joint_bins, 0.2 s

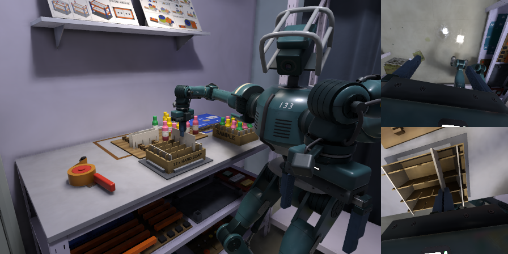R joints 87 94 -77 128 -84 97 -70, 302 -387 138, 0 0 -100, -97 -24 0, 2. L joints -25 122 29 95 118 -88 19, 426 406 239, 0 0 -100, 0 -100 0, 110. Torso joints 325. Base. Camera 774 610 512, -44 -85 -29, -89 46 0

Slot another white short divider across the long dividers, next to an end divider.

122 129 123 129 122 119 127 0 128 128 128 128 128 128 128 255 128 128 128 128
